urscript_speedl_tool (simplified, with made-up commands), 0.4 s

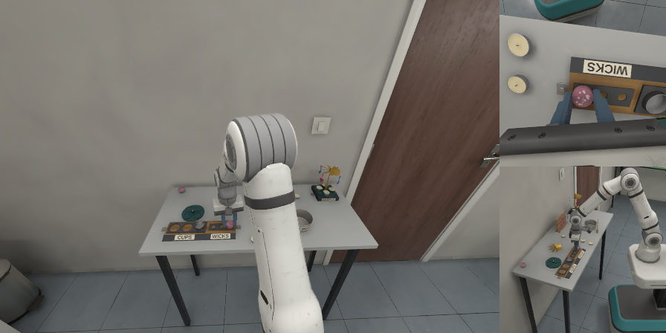R -82 596 537, 0 100 -1, -97 0 -24, 32. Camera 625, 0 52 85, 100 0 0

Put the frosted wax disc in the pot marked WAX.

speedl(in_tool([0.007, -0.030, -0.078, 0.00, 0.00, 0.04]), a=5)
rq_move(186)
